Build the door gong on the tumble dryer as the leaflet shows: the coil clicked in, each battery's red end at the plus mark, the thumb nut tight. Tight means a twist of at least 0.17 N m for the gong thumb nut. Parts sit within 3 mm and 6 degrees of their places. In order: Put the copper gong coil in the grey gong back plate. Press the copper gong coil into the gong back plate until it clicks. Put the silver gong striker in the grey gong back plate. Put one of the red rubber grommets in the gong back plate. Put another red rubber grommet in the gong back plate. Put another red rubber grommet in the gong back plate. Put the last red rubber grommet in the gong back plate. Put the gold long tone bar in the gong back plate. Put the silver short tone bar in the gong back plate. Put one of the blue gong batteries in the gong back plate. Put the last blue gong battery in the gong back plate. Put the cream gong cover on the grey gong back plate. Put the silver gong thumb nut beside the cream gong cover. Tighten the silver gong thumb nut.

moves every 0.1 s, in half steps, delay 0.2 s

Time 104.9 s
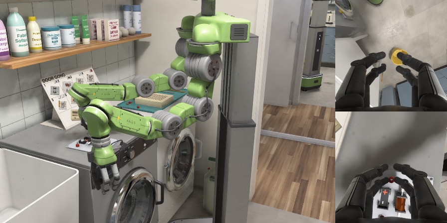C520 R407664657512586549597500477010t518487646i518513646m482514647r482487647e470612660 L448655502505600494561492421024t518520647i518480647m482480646r482520646e498620555

hold
Rm500493497
hold
hold
hold
hold
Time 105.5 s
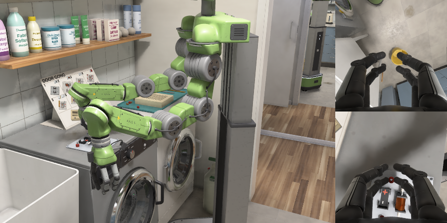C520 R407664657512586549597500477010t518487646i518513646m482513647r482487647e470612660 L448655502505600494561492421024t518520647i518480647m482480646r482520646e498620555

R504498504
hold
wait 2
R504500502m500494498
R506502505
R506506505
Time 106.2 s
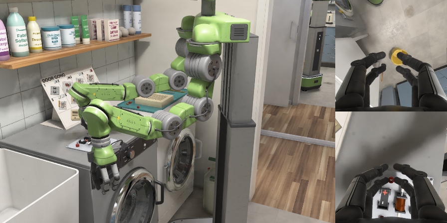C520 R407664658512586549597500477010t518487646i518513646m482513646r482486647e470612660 L448655502505600494561492421024t518520647i518480647m482480646r482520646e498620555

R504510504
R502516502r500507497
R502520502
R502524502r500507498
R502522502r500507498
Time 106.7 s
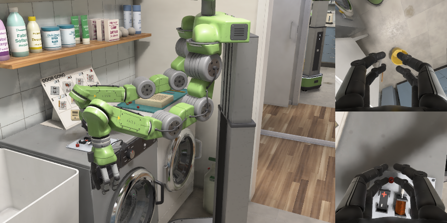C520 R408667658512586549597500477010t518487646i518513646m482513647r482487647e471614660 L448655502505600494561492421024t518520647i518480647m482480646r482520646e498620555

hold
R504502502
hold
hold
hold
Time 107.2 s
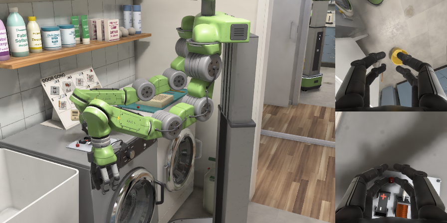C520 R408671658512586549597500477010t518487646i518513646m482513647r482486647e470617660 L448655502505600494561492421024t518520647i518480647m482480646r482520646e498620555

Rt500497500i500504500m500497498r500504497
Rt500495500i500506500m500500498r500501498
Rm500501498r500500498
Rm500501499r500500499
Rm500502499r500499499
Rm500502500r500499500
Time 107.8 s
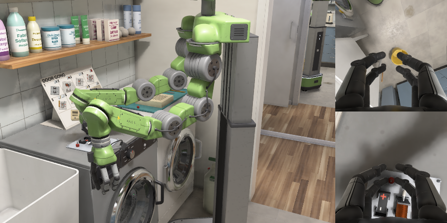C520 R408671658512586549597500477019t518482646i518518646m482515645r482486645e471617660 L448655502505600494561492421024t518520647i518480647m482480646r482520646e498620555

Rm500503501r500498500
Rr500497501
hold
Rm500501501r500498501
R502496502r500499501
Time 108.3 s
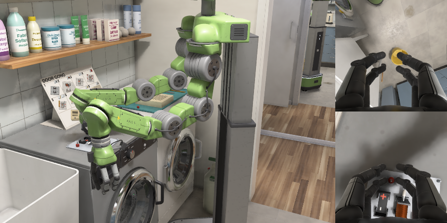C520 R408671658512586549597500477021t518482646i518519647m482518646r482484645e471617660 L448655502505600494561492421024t518520647i518480647m482480646r482520646e498620555

R502480502
R502464502
R504460502
R504462502
R504476502
R502490502
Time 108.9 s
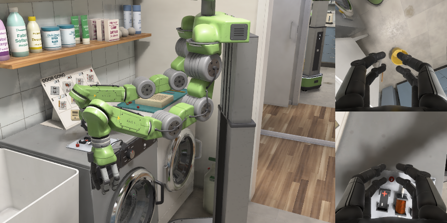C520 R408665658512587549597500477021t518482646i518519647m482519647r482482646e471613660 L448655502505600494561492421024t518520647i518480647m482480646r482520646e498620555

hold
hold
hold
hold
R508498515500504500500t500498500i500501500m500501500r500499500
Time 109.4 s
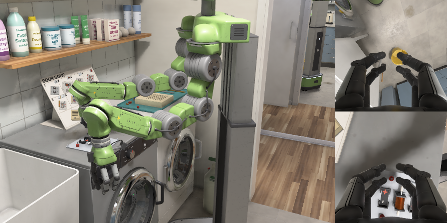C520 R408662658512586549597500477021t518482646i518519647m482519647r482482646e470611660 L448655502505600494561492421024t518520647i518480647m482480646r482520646e498620555

R515500530498508500500
R523500549498512502500
R529500567498514502500
R537500584496518500500
R542502595496522500500
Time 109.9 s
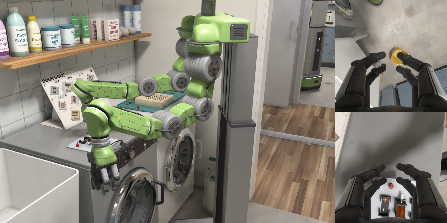C520 R411663665514587547596501470023t518480646i518519647m482519647r482481647e473612664 L448655502505600494561492421024t518520647i518480647m482480646r482520646e498620555

R544502599496524502500
R543502601498524502500
R543502601498524500500
R543502601498524500500
R543502601498524502500
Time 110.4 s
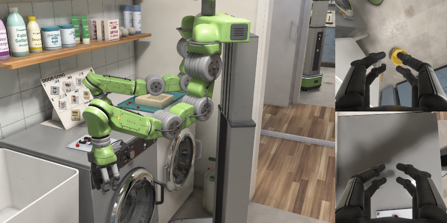C520 R421663687520589540589501454023t518480646i518519647m482520647r482481647e483615678 L448655503505600494561492421024t518520647i518480647m482480646r482520646e498620555

R543502601498524502500
R543502603498524502500
R543502601498524502500
R543502601498524502500
R544502599498524502500
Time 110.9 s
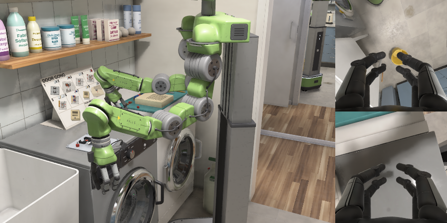C520 R433664716527591531575500434023t518480646i518519647m482520647r482481647e492617689 L448655503505600494561492421024t518520647i518480646m482480646r482520646e498620555

R544502599498522502500
R544500599500522504500
R542500595500522504500
R540500593500522504500
R537502584500520502500
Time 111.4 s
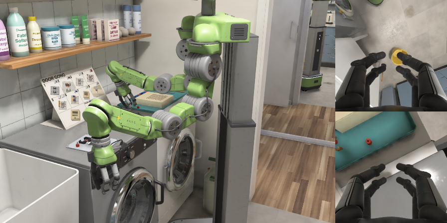C520 R445665743531593522559500419023t518480646i518519647m482520647r482481647e496620699 L448655503505600494561492421024t518520647i518480647m482480646r482520646e498620555

R534502574500516502500
R529500564500514502500
R524500553500512502500
R520500540500510502500
R515498532502508502500
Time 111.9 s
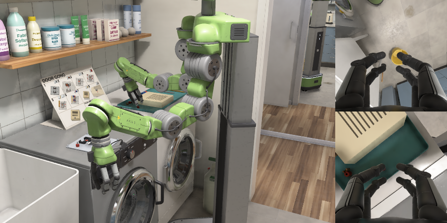C520 R453665761532593516546500411023t518480646i518519647m482520647r482481647e496621709 L448655503505600494561492421024t518520647i518480647m482480646r482520646e498620555

R512498523502506502500
R510498519
R507500511500502500500
hold
hold
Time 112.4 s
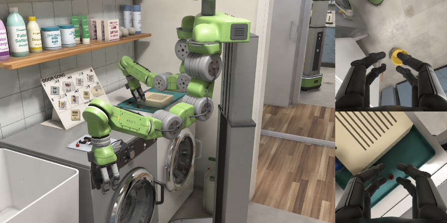C520 R456665770531594514539500408023t518480646i518519647m482520647r482481647e495621713 L448655503505600494561492421024t518520647i518480647m482480646r482520646e498620555

Re507454493
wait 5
R502500498
hold
hold
hold
R500508498
R500520498
R500528498500498502500e502514498
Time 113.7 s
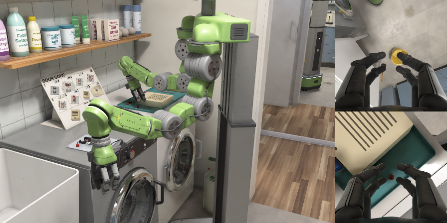C520 R456665770532594514539500408023t518480646i518519647m482520647r482481647e495621713 L448655503505600494561492421024t518520647i518480647m482480646r482520646e498620555

R500532500e502512498
R502528500
R502520500500500500500
hold
hold
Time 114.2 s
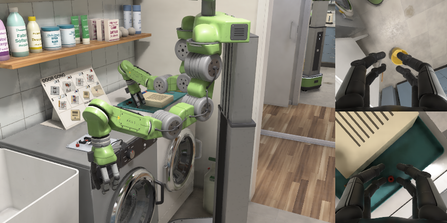C520 R456673770531594514540500408023t518480646i518519647m482520647r482481647e496624713 L448655503505600494561492421024t518520647i518480646m482480646r482520646e498620555

hold
Rt500502500i500497500m500498500r500502500
R502500498t500504500i500495500m500495500r500504500
Rt500504500
R502500500t500504500i500496500m500495500r500505500
Rt500501500i500498499m500497499r500502499
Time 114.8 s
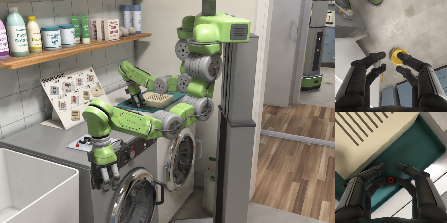C520 R456673769531594514540500408018t518483646i518516647m482518647r482483647e496625713 L448655503505600494561492421024t518520647i518480647m482480646r482520646e498620555

Rt500504499i500493498m500492498r500507498
Rt500508497i500487495m500487495r500512495
Rt500510496i500486494m500485494r500514494
Ri500490496r500513495
Rt500503499
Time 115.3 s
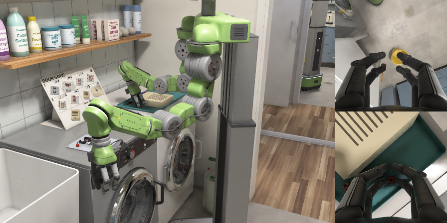C520 R456673769531594513540500408000t518490644i518506644m482514646r482487646e496625713 L448655503505600494561492421024t518520647i518480647m482480646r482520646e498620555

Rt500497501i500504502m500497499r500503499
Rt500496501i500505502m500498499
R500496500t500497501
R500480500t500502499i500498499m500492497r500508497
R502462500t500507498i500491496m500486495r500513495
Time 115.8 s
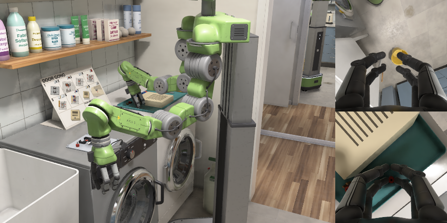C520 R456673769531594514540500408003t518489645i518507644m482514646r482487646e496625713 L448655503505600494561492421024t518520647i518480647m482480646r482520646e498620555

R500448496t500506498
R495442491500504500500r500513495
R477456475500510500500t500497501i500504502m500497499r500504499
R456478457498514500500t500495502i500509503m500500501r500500501
R440492439498520500500t500496502i500508503m500500501r500500501
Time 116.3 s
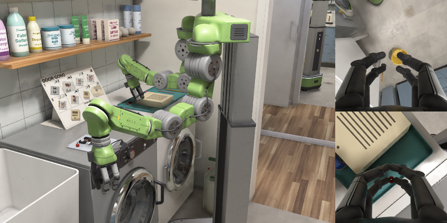C520 R455662768531594513538501407000t518492644i518504643m482513646r482487646e495618713 L448655503505600494561492421024t518520647i518480647m482480646r482520646e498620555

R429494428500524500500
R426494424500526500500t500499501
R428492424500526500500i500501501m500498500
R430492420498526502500r500502500
R435494417498526502500
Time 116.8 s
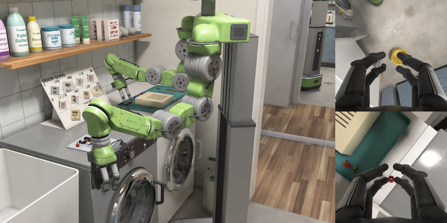C520 R437660750534594507518501402009t518487646i518512646m482514647r482485647e485610710 L448655503505600494561492421024t518520647i518480647m482480646r482520646e498620555

R443494411500528502500r500503499
R450494406500530502500m500497499r500503499
R460496403498530502500
R471496398498530502500r500503499
R481496395500530502500
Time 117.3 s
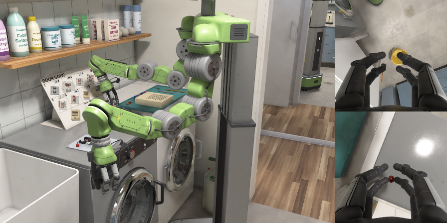C520 R422658729535594499495501400010t518487647i518513647m482514647r482486647e474603705 L448655503505600494561492421024t518520647i518480647m482480646r482520646e498620555

R489498394500530502500r500504499
R495498395498530500500m500496499
R499498393498528500500m500496498r500504498
R499500393498528500500
R499500393498530502500
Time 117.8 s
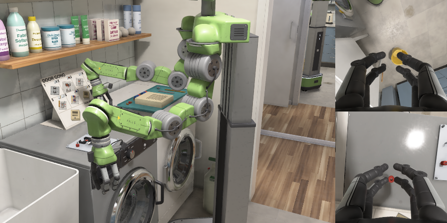C520 R416658697532594489466501406010t518487647i518513647m482514647r482486647e472601695 L448655503505600494561492421024t518520647i518480646m482480646r482520646e498620555

R499500395498530502500
R501500396498530500500
R501502394498530500500m500496499e502518464
R501502394498528500500r500504499e504516464
R501502394498528502500e502518464 Le498498500
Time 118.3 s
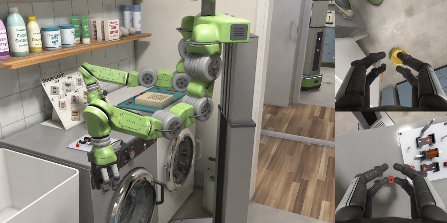C520 R415658668528594481442501419010t518487647i518513647m482514647r482486647e475606685 L448655502505600494561492421024t518520647i518480647m482480646r482520646e498620555

R501502396498530502500r500505499
R501504398498530502500m500495498
R501504401498528502500r500505498
R500504409498526502500e500518466
R501504420498522502500
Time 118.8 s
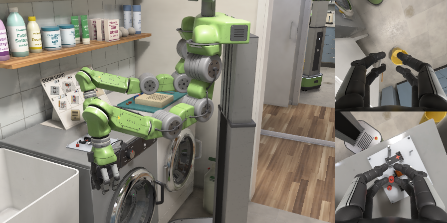C520 R415659642523594475424501435010t518487647i518513647m482514647r482486647e475613675 L448655502505600494561492421024t518520647i518480647m482480646r482520646e498620555

R502502430498520502500
R502502442498516502500r500505498
R501504456500514502500
R501508468500510502500m500495498
R502514480498506502500
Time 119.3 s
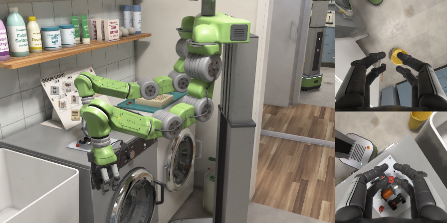C520 R415661620517594471413501451010t518487647i518513647m482513647r482486647e475617666 L448655502505600494561492421024t518520647i518480647m482480646r482520646e499620555

R501520494
R500514500m500494499r500506498
R502504502
hold
Rm500494498
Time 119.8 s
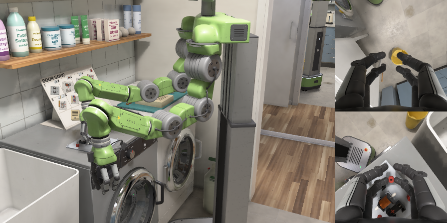C520 R415665615515594470411500455010t518487647i518513647m482513647r482487647e475619664 L448655502505600494561492421024t518520647i518480646m482480646r482520646e499620555

hold
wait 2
Rm500494497
hold
R502498504
hold
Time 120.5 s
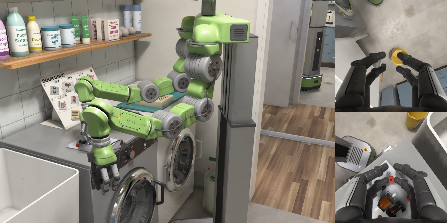C520 R415665615515594469411500455010t518487647i518513647m482513647r482486647e475620664 L448655502505600494561492421024t518520647i518480647m482480646r482520646e499620555

Rr500507498
hold
hold
R504502504
R504506504
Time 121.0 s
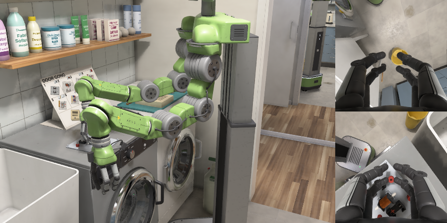C520 R415665615515594469411500455010t518487647i518513647m482513646r482487647e475620664 L448655502505600494561492421024t518520647i518480646m482480646r482520646e499620555

R504508504
R502512502
R502518502m500494498
R502520502
R502522502
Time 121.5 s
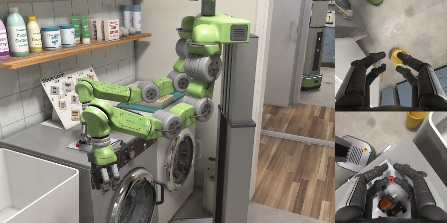C520 R415667615515594469411500455010t518487647i518513647m482513646r482487647e476621665 L448655502505600494561492421024t518520647i518480646m482480646r482520646e499620555

R502520502
hold
R504502502r500507497
hold
hold
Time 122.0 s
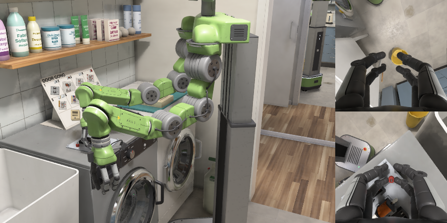C520 R415672615515594470411500455010t518487647i518513647m482513647r482487647e476623665 L448655502505600494561492421024t518520647i518480647m482480646r482520646e499620555

Rm500493498
Rt500497500i500503500m500496498r500504498
Rt500495500i500506500m500499498r500500498
Rm500500498r500499498
Rm500501499r500499499
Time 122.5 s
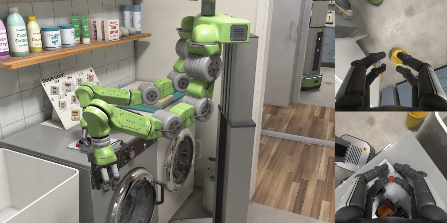C520 R415672615515594469411500455011t518486647i518513647m482514647r482487646e476623665 L448655502505600494561492421024t518520647i518480647m482480646r482520646e499620555

Rr500498499
Rm500501500r500498500
Rm500502500r500497501
Rm500503501r500497502
hold
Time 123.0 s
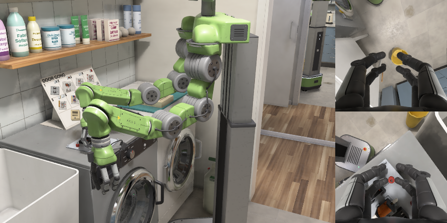C520 R415672615515594469411500455021t518482647i518519647m482516645r482485645e476623665 L448655502505600494561492421024t518520647i518480647m482480646r482520646e499620555

hold
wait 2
R502496502
R502482502
R502466502
R502458502
